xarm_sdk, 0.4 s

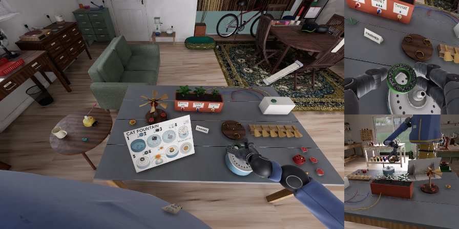R 656 -87 979, 65 30 -70, 54 -83 16, 50, tips 0 -37 177, 15 33 178, -15 38 178. Base. Camera 122 33 1714, 56 35 -75, 52 -86 -1
arm.set_servo_cartesian([655.7, -87.2, 979.3, 167.2, -44.4, 42.3])
arm.set_gripper_position(278)
arm.move_thumb(0.0, -36.8, 176.8)
arm.move_index(15.2, 32.9, 177.9)
arm.move_middle(-15.2, 38.0, 178.3)
base.move(0.0, 0.0, 0.0)

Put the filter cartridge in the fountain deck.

arm.set_servo_cartesian([678.5, -153.5, 949.4, 166.5, -44.2, 32.4])
arm.set_gripper_position(198)
arm.move_thumb(0.0, -33.4, 176.1)
arm.move_index(15.2, 33.5, 177.9)
arm.move_middle(-15.2, 32.6, 177.3)
